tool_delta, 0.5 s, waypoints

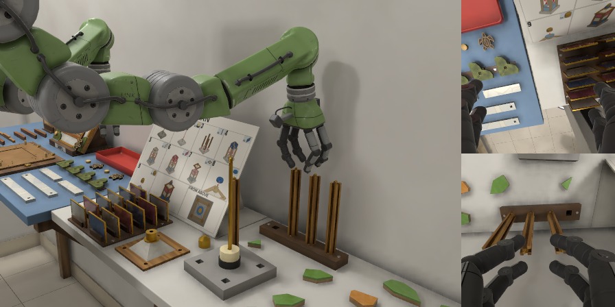R 170 336 1002, 12 99 11, -66 0 75, 28, tips 19 -22 146, 18 22 147, -18 22 146, -18 -22 146. L -361 338 1311, 0 100 0, 47 0 -88, 126, tips 18 74 147, 18 -74 147, -18 -74 147, -18 74 147. Base. Camera 561, 0 30 95, 100 -1 0

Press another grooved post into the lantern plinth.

R471481525500499498499t500500500i500500500m500500500r500501500 L500500500 B500500500
